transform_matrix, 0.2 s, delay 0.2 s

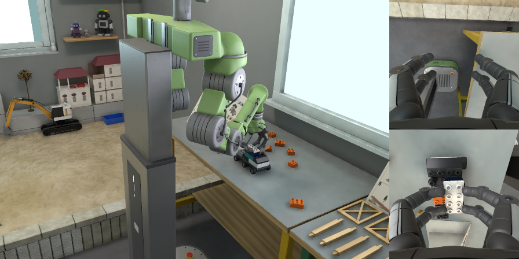R 364 -32 92, 0 0 -100, -100 3 0, 26, tips 18 -21 130, 18 21 130, -18 21 130, -18 -21 129. L 148 593 59, 0 0 -100, 100 2 0, 72, tips 18 44 147, 18 -44 146, -18 -43 147, -18 43 147. Base. Camera -559 -1125 798, 46 79 -40, 87 -49 2
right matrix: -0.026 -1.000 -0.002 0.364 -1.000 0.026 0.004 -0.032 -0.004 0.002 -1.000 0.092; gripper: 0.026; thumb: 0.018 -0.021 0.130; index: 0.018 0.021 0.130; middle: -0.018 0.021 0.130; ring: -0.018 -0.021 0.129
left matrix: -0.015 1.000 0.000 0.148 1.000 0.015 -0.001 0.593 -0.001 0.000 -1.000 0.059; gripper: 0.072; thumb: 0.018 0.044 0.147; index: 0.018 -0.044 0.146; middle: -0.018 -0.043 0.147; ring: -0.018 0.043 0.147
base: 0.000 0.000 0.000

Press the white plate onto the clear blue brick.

right matrix: -0.026 -1.000 -0.003 0.359 -1.000 0.026 -0.004 -0.034 0.004 0.003 -1.000 0.071; gripper: 0.011; thumb: 0.018 -0.014 0.126; index: 0.018 0.010 0.125; middle: -0.018 0.010 0.125; ring: -0.018 -0.011 0.125
left matrix: -0.015 1.000 0.001 0.147 1.000 0.015 -0.001 0.593 -0.001 0.001 -1.000 0.059; middle: -0.018 -0.044 0.147; ring: -0.018 0.044 0.147
